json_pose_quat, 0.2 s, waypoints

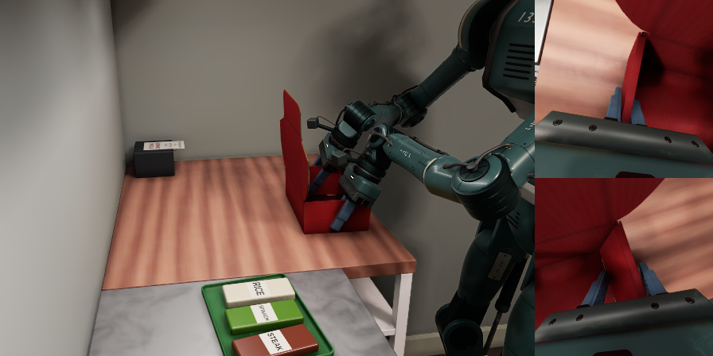R 486 -191 39, 50 -18 -85, -3 -98 19, 54. L 460 27 22, 49 5 -87, 10 -100 0, 9. Base. Camera 655 1067 508, -4 -94 -34, -100 4 0
{"right": {"position": [0.486, -0.191, 0.039], "rotation": [0.094, 0.961, 0.008, 0.258], "gripper": 0.054}, "left": {"position": [0.460, 0.027, 0.022], "rotation": [0.015, -0.966, -0.047, -0.255], "gripper": 0.009}, "base": [0.000, 0.000, 0.000]}

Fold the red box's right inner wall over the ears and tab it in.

{"right": {"position": [0.489, -0.205, 0.038], "rotation": [0.079, 0.963, 0.013, 0.256], "gripper": 0.009}, "left": {"position": [0.460, 0.027, 0.012], "rotation": [0.018, -0.964, -0.047, -0.262]}}
